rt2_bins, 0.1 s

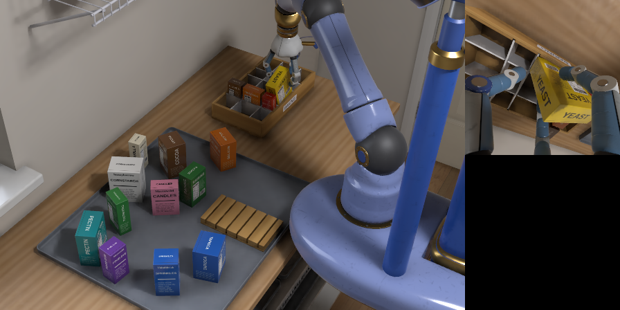R 489 -379 115, -1 -4 -100, 3 100 -4, 52, tips 0 -34 146, 29 17 147, -29 17 147. Base. Camera -266 1177 1273, 39 -65 -65, -85 -52 1

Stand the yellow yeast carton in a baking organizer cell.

0 128 130 131 121 128 128 162 128 128 128 128 128 128 128 128 128 128 128 128
